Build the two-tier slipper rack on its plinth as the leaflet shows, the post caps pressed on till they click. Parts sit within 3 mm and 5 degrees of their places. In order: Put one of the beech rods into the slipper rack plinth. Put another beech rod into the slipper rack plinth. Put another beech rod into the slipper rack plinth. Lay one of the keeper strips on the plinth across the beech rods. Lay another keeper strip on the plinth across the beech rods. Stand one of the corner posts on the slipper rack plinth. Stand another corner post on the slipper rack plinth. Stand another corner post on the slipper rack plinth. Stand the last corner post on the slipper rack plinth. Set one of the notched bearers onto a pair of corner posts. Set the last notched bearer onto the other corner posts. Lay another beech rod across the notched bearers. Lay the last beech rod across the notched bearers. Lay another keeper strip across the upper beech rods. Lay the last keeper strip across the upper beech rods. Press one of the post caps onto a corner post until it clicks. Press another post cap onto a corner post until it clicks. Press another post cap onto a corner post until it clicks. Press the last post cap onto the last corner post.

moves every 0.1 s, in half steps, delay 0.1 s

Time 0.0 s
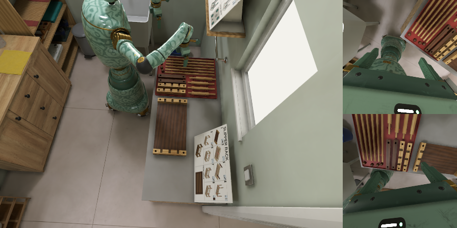C565 R520746462500600500532500405110e467707417 L478746547499600500531501405110e453689614

hold
B500499499
B500495495
R499500499 B500490490
B501485485
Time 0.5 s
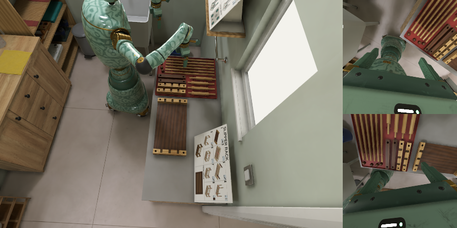C565 R520746461500600500531500405110e467707416 L478746546499600500530500405110e454689613

B501480480
L499498499 B500475476
B500470471
B501466467
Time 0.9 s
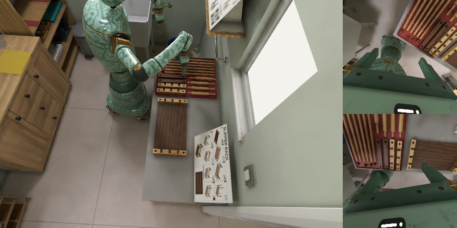C565 R518746443499600500525500403110e463708404 L482746531499600500524501403110e461689602

B501462463
R501500499 B500458459
B500454455
B500452453
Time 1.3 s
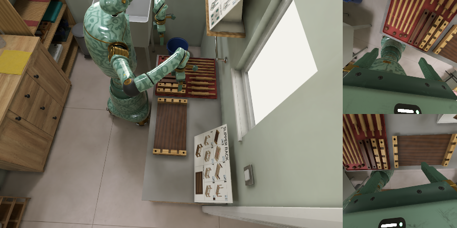C565 R512746413499600500514500401110e453707382 L486746505499600500513501401110e473689579

B500449451
B499448449
B499447448
B500445446
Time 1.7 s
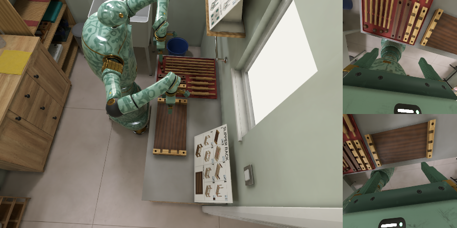C565 R499746376499600500499500400110e437707354 L487746470499600501498501400110e485689546

B500444445
B500445446
B500445446
B499445447
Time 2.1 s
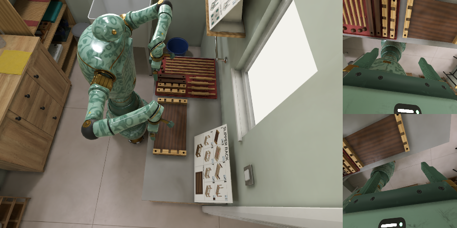C565 R482746342499600500485500401110e414707327 L483746437499600501484501401110e492689508

B499448450
B500450451
B500452453
B500454456
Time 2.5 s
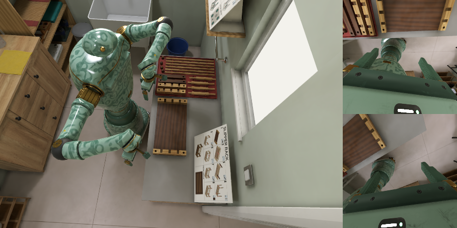C565 R454746305500600500468500405110e388707304 L472746398499600501467501406110e493689471

B500458459
B500462462
B500466466
B501470471
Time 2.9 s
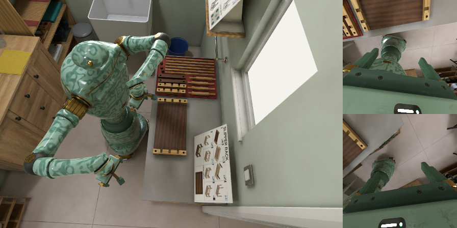C565 R432746282500600500457500410110e365707289 L460746373500600501456501410110e490689442

B501474475
B501479479
B500484484
B500489490
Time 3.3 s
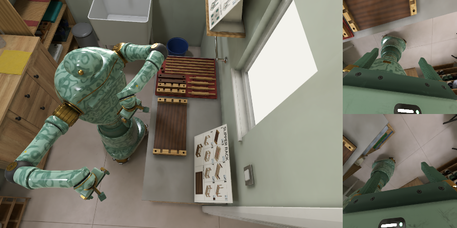C565 R417746270500600500451500413110e350707281 L452746358500600501450501414110e486689423

B500494495
hold
hold
hold
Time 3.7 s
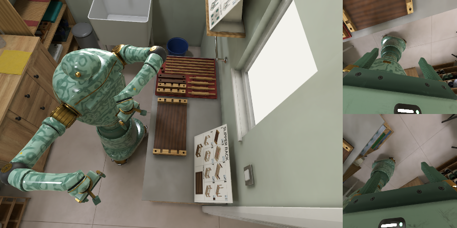C565 R414746268500600500449500414110e345707279 L450746356500600501449501414110e485689419

hold
hold
R500506500e504514496 L500506500e492490503
R501518501e507542490 L500518500e483482506
R501530501e510562487 L500528500e480490506
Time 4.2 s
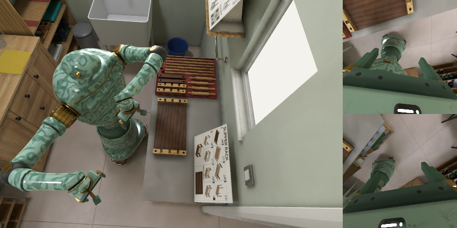C565 R414746268499600500449500414110e346708279 L450747356500600501449501414110e484688419

R500530500e510562487 L500528500e485498505
R499516501e507546490 L499516501e487494504
Re504520496 L497500503e492490503
hold
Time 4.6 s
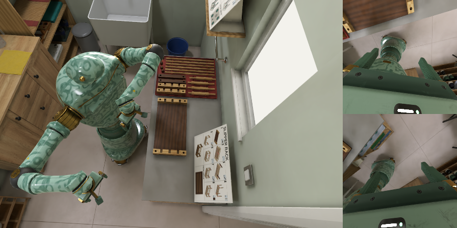C565 R415752268500600500449500414110e348720276 L451752356500600501449501414110e481687420

hold
L500502500
hold
Le511514497
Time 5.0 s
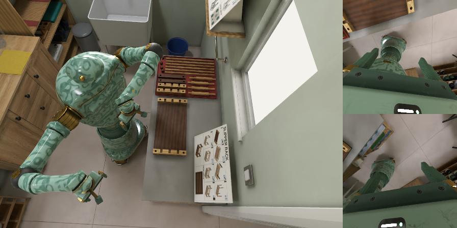C565 R414752268500600500449500414110e348721276 L450752356500600501449501414110e481686420

Le528538491
Le535552487
L503500500e532556484
Le528556482
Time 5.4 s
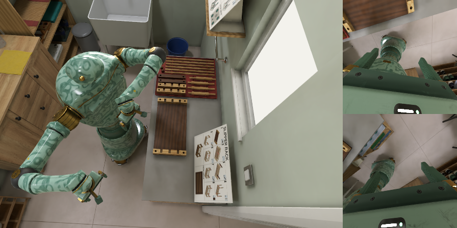C565 R414752268500600500449500414110e348721276 L450752356500600501449501414110e485693419

hold
hold
hold
L501488504e503502503
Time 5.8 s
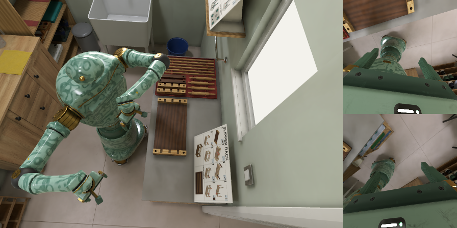C565 R414752268500600500449500414110e348721276 L450752356500600501449501414110e489700417

L509482514500498500491e506496514
L525496541500496500500
L541514567500492500490
L553524587500490500500
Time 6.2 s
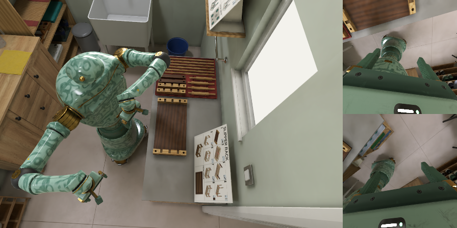C565 R414752268500600500449500414110e348721276 L452750358500600501449501414101e491699421

L558526592500490500491e546524594
L558528595500490500500
L558530595501490499490
L558530595503490500500
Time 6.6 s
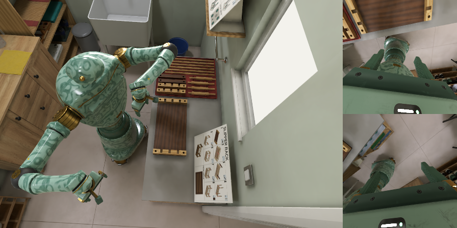C565 R414752268500600500449500414110e348721276 L464756379499600500456500410082e501704441

L560528596503490500490e513536610
L558528595503490500500e506542614
L560530596501490499491e494542616
L560530596501490499500e484546618
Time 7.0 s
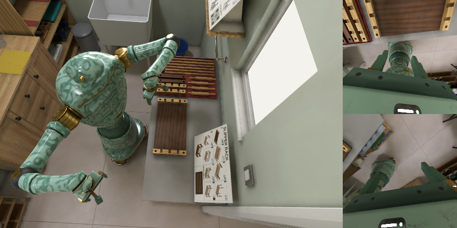C565 R414752268500600500449500414110e348721276 L476762399499600500463500407062e504712466

L560528596503490500491
L558528598503488500500
L557530597501488499494
L558532595501490499500
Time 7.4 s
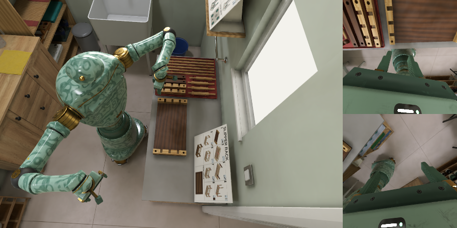C565 R414752268500600500449500414110e348721276 L487768417499600500469500405044e498722491

L558534595503490500495
L560536596503490500500
L557538597503490497496
L556538595503490497500
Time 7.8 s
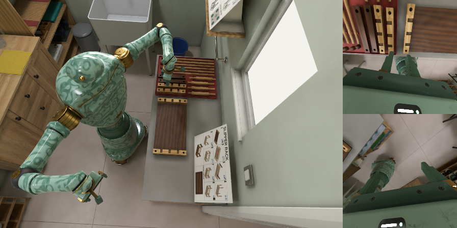C565 R414752268500600500449500414110e348721276 L501776439498600500477499403033e485731509

L557538594503490500497
L558540595503490500500
L557540594501490499497
L557538594501490499500
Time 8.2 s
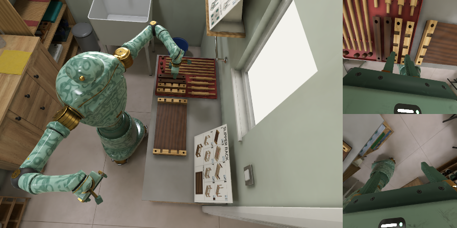C565 R414752268500600500449500414110e348721276 L512784459498600500485500401026e474735519

L556540595501490499500
L557540594501492499500e482510510
Re503504497 L557540594501492499496e490512504
L557542594501494499500
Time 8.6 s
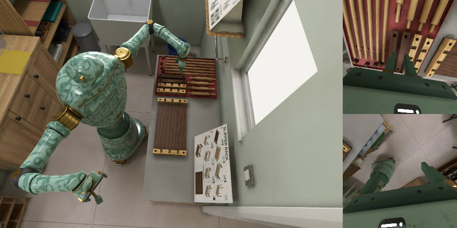C565 R414752268500600500449500414110e348721276 L522792476499600500491500400023e468737523

L555542592501496499500
L554544594
L554542585
L545540571
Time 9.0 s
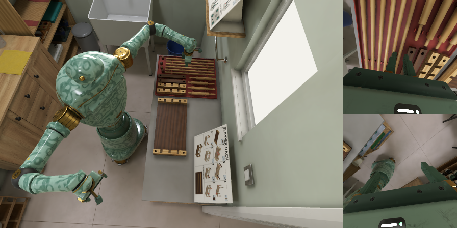C565 R414752269500600500449500414110e348722276 L534801496498600500495500400019e469738522

L532536553
L518530531
L506524511
L501512501
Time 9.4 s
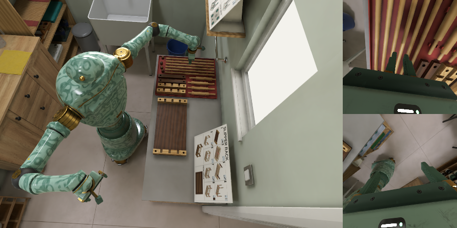C565 R414752268500600500449500414110e348722276 L542810510499600501495500400019e474737519

hold
hold
hold
hold
L504510513
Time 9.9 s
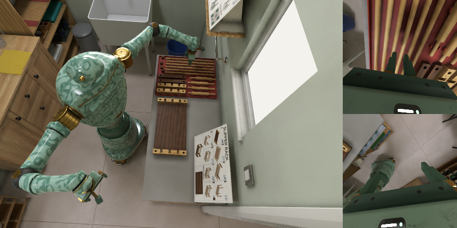C565 R414752268500600500449499414110e348722276 L543811510499600501495501400019e474738519

L509522525497502500500
L509530525
L507532518
L503534508
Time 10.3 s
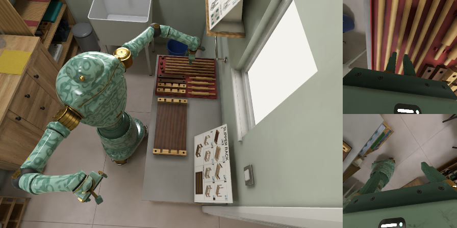C565 R415752268500600500449499414110e348722276 L544815514499600500494500400019e476738517

L500536503
L500534500
L499528501
L500516500
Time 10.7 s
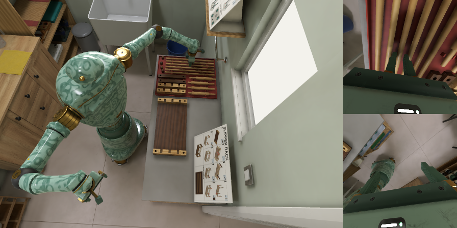C565 R414752268500600500449500414110e348722276 L545823515499600500494500400019e479739515

L500504500
hold
L500498500500500500481
hold
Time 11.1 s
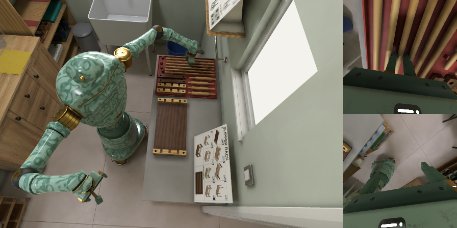C565 R414752268500600500449500414110e348722276 L545825515499600500494500400019e480740514

hold
hold
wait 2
L499474501
L497450497
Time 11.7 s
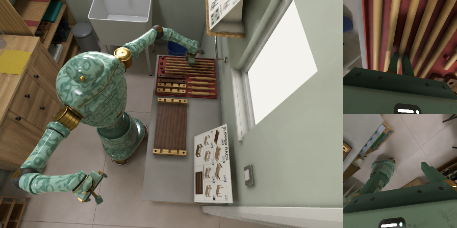C565 R415752268499600500449499414110e348722276 L545825515499600500494500400013e480740514

L494440483500506500500
L492442465500512500500
L488458438500522500500
L483474411500532500500
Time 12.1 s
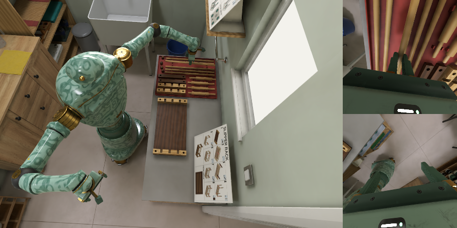C565 R414752268500600500449499414110e348722276 L544813510500600500488500401013e475738518

L480482400500536500500
L480484394499536501500
L480484391499538501500
L477486392500538503500
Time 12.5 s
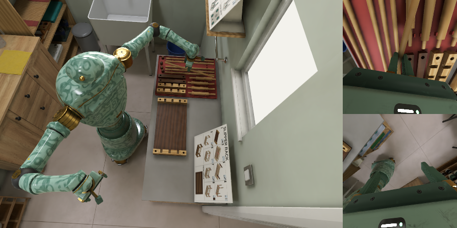C565 R414752268499600500449499414110e348722276 L540809488500600500462500407013e475737518

L477488392500538503500
L478488393499538501500e536492471
L478490390500538500500e542484465
L478490390500538500500e546484455
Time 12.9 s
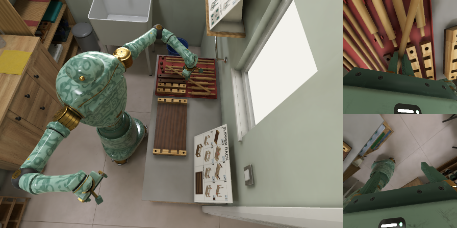C565 R415752268499600500449499414110e348721276 L536807468499600501441500420013e482737513

L478492393500538500500e546494450
L480494400499536501500e542494451
L483496420497528500500
L486496437497520500500
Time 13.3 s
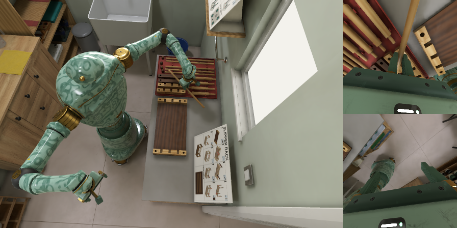C565 R414752268499600500449499414110e348722276 L531805443499600501419500441013e492734502

L488498438500520500500
L486500431500524500500
L481500413500532500500
L478502399500536500500
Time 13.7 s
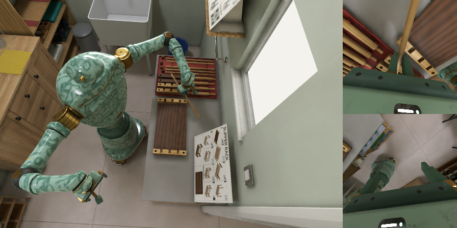C565 R415752268500600500449499414110e348722276 L529805429499600501410500456013e498733493

L478504393500536500500
L478504393497536500500
L477504394497538500500
L477504394499536499500
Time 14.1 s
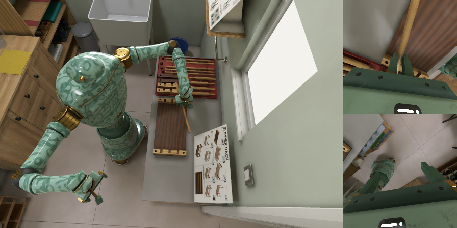C565 R415752268499600500449499414110e348722276 L524806406499600501402499482013e505734476

L478504396499532499500
L481504401500526500500
L484504424500516500500
L489504448499506499500e498500451
